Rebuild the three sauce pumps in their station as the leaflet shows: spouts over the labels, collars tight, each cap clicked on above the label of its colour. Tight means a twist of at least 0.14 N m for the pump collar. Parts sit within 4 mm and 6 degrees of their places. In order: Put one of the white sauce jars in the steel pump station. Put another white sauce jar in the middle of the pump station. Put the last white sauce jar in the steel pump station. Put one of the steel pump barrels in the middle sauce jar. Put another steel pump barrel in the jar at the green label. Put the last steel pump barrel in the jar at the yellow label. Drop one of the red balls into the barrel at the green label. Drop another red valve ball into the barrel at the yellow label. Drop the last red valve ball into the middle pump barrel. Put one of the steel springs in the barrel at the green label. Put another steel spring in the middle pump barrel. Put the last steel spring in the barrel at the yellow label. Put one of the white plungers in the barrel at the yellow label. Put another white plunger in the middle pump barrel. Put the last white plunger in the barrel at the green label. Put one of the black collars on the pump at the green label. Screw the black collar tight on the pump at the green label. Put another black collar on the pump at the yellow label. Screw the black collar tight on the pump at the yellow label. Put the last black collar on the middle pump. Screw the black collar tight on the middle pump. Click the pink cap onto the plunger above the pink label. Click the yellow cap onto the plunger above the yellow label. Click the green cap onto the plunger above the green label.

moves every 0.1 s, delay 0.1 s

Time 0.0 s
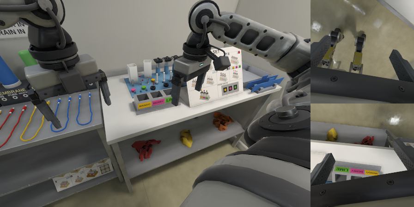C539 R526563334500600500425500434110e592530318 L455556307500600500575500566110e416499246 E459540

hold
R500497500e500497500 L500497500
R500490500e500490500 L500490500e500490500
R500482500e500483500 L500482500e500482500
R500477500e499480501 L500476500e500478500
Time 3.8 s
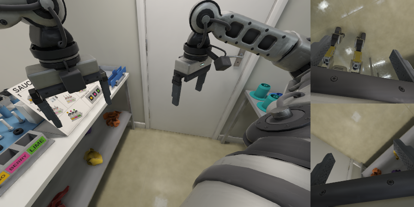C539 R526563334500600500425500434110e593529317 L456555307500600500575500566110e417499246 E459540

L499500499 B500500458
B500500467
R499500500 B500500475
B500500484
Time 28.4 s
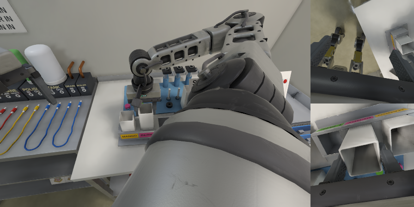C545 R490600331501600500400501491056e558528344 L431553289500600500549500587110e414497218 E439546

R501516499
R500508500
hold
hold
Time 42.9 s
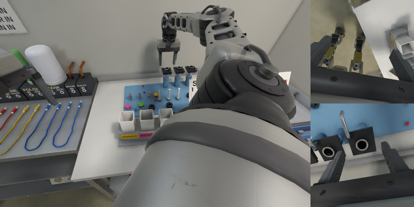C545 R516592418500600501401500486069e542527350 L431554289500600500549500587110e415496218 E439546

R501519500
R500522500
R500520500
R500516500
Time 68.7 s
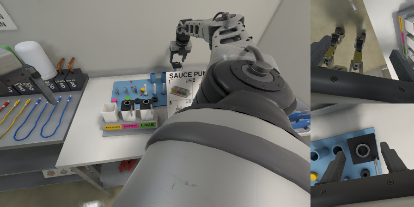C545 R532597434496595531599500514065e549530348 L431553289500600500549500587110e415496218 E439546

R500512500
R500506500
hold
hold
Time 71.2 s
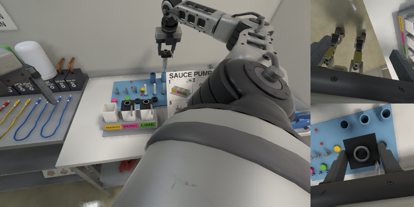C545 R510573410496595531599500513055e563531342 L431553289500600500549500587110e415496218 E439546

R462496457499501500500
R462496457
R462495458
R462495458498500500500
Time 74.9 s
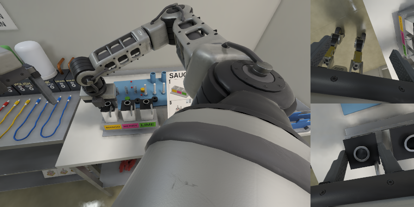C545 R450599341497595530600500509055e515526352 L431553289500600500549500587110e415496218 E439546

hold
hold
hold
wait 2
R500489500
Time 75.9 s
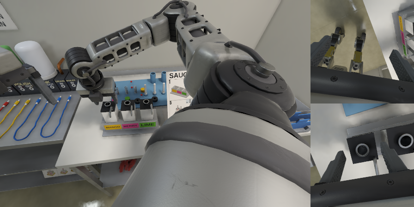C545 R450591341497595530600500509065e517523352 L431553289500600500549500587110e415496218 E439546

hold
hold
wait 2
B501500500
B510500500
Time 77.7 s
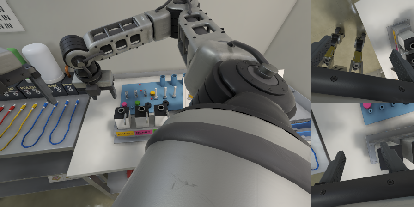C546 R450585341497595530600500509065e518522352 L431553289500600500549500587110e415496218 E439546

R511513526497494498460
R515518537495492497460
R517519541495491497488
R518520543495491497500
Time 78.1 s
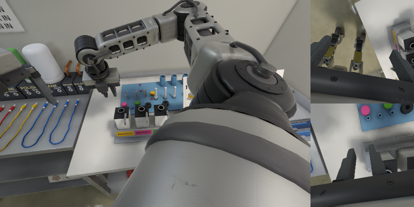C545 R454590350498597526599498517025e524524352 L431553289500600500549500587110e415496218 E439546

R518521543495491498500
R518521543495490498500
R518520543495490498500
R517519543496490498500e503504500
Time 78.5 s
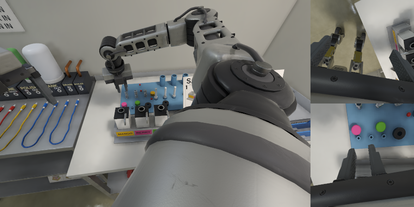C545 R462599369498598518595496530024e532528352 L431553289500600500549500587110e415496218 E439546

R518520543496490498500e497504501
R518521543496491499500e493505501
R517522542496491499500
R516525540496491499500
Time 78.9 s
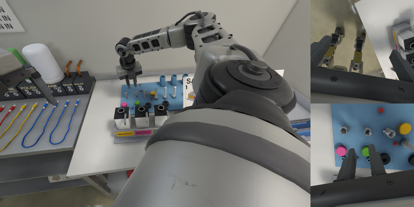C545 R469608387499599511590496543024e532530352 L431553289500600500549500587110e415496218 E439546

R515529538495490499500
R512531529495489499500
R508530519495489499500
R504520509497493499500
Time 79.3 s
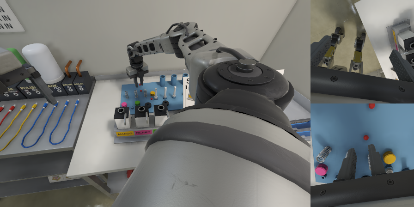C545 R476620403500600503583499556024e521537352 L431553289500600500549500587110e415496218 E439546

R501507502499497500500
R500500500
hold
R500502500
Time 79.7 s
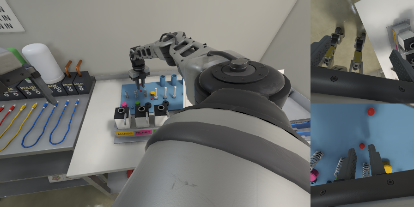C545 R476625405500600500579500561024e515542351 L431553289500600500549500587110e415496218 E439546

R500509499
R500516499
R500517499
R500513499
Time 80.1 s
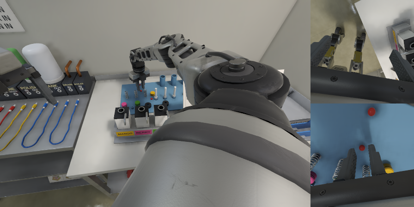C545 R476628405500600500579500561024e514544350 L431553289500600500549500587110e415496218 E439546

R500507500
hold
hold
hold
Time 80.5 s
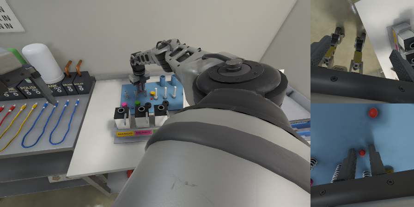C545 R476632404500600500579500561024e512547349 L431553289500600500549500587110e415496218 E439546

R500500500500500500484
hold
hold
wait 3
R500493500
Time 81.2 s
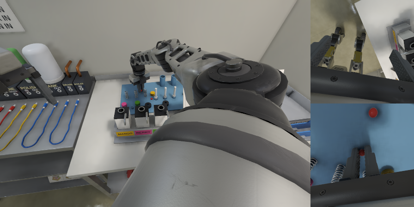C545 R476632404500600500579500561011e512547349 L431553289500600500549500587110e415496218 E439546

R500483499
R503470493
R507462484
R512462473
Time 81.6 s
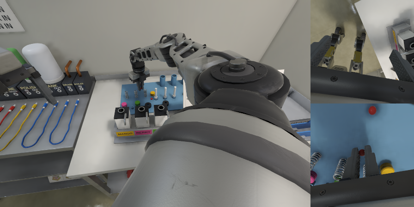C546 R477625403500600500579500561011e518541351 L431553289500600500549500587110e415496218 E439546

R515467464
R517473458
R518477456
R519480455
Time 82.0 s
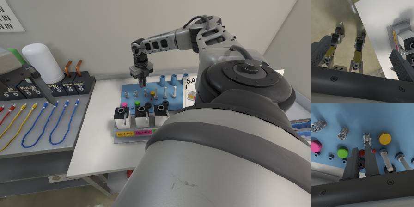C545 R483610389500600501579500561011e539531351 L431553289500600500549500587110e415496218 E439546

R519481455
R519481454
R518481454
R519481455
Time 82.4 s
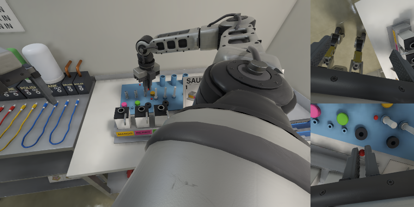C545 R491602370499600501579500561011e557530345 L431553289500600500549500587110e415496218 E439546

R519481455e529504481
R519481454e527508480
R519483454e524506481
R518487457499500499500e521504482
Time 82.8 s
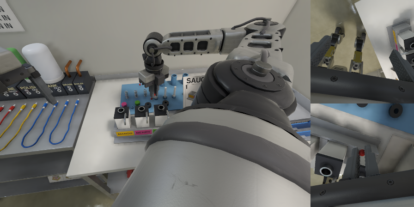C545 R499593351499600501579500561011e570532337 L431553289500600500549500587110e415496218 E439546

R516492462
R510496476
hold
hold
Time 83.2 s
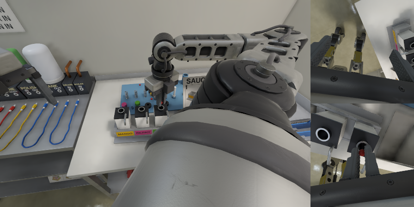C545 R505590336500600501579500561011e577534330 L431553289500600500549500587110e415496218 E439546

hold
R500510501
R500517502500499500500
R499513502
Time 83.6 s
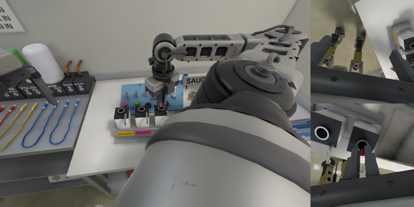C545 R505591336500600500579500561011e577533331 L431553289500600500549500587110e415496218 E439546

hold
hold
hold
R500500500500500500513
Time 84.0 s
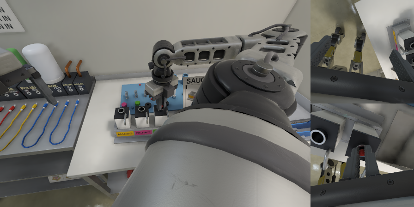C545 R505594336500600500579500562011e577533331 L431553289500600500549500587110e415496218 E439546

hold
hold
hold
hold
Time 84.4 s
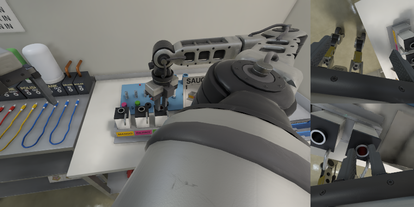C545 R505594336500600500579500562024e577533331 L431553289500600500549500587110e415496218 E439546

hold
R500493500
R499486502501501500500
R495487515503506500500
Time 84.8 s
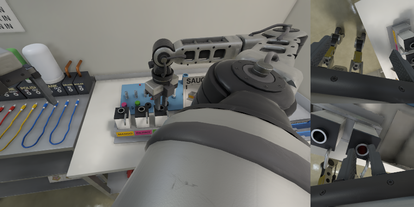C545 R505592336500600500579500562024e577533331 L431553289500600500549500587110e415496218 E439546

R489493530506511500500
R485504541507511500500
R483514546506510501500
R483519547505510501500
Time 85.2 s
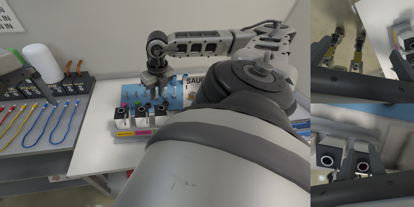C545 R500592350501600508586496550024e572532335 L431553289500600500549500587110e415496218 E439546

R483520548506510501500
R483520548507510501500
R483520548507510501500
R483520547506510502500
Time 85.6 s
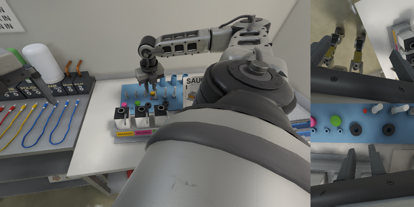C545 R493600370501599516593493536024e562531342 L431553289500600500549500587110e415496218 E439546

R482520547506510502500
R483520548507510502500
R483520548507510503500
R483520548507510503500e462503511
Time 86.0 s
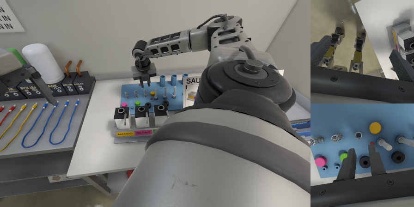C545 R485608390502597524598493521024e548531348 L431553289500600500549500587110e415496218 E439546

R483520548507509503500e458504509
R482519548507508503500
R483521546506508503500
R484523542506509503500
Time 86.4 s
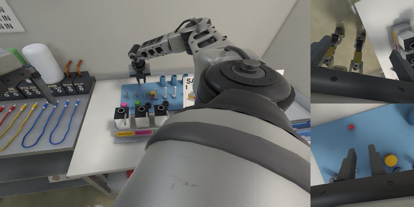C545 R478617410501595532600496507024e531533352 L431553289500600500549500587110e415496218 E439546

R487523535507510503500
R493515521505507503500
hold
hold
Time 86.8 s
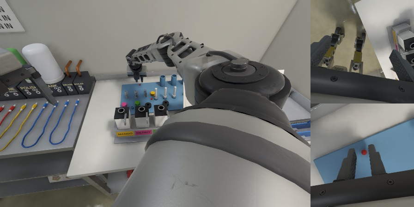C546 R473624422502592538600500496024e514542350 L431553289500600500549500587110e415496218 E439546

hold
R500509499
R500517498
R500518498
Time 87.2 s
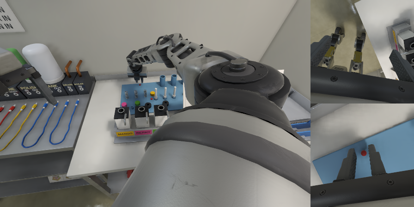C545 R473627422502592539600500496024e513543350 L431553289500600500549500587110e415496218 E439546

R499513500
R500507500
hold
hold
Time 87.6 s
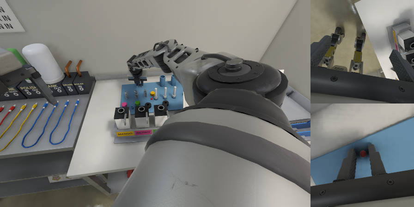C545 R473631422501592539600500496024e511547349 L431553289500600500549500587110e415496218 E439546

R500501500
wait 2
R500502501500500500484
hold
R500502500
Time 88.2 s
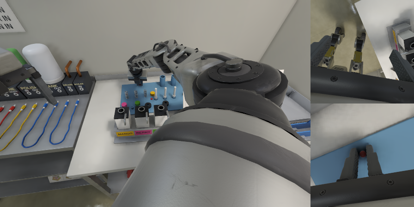C545 R473631422502592539600500496011e510547349 L431553289500600500549500587110e415496219 E439546

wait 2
R500502500500500500497
R500502500500500500497
R500502500500500500497
R500502500500500500497
R500502500500500500497
R500502500500500500497
R500502500500500500497
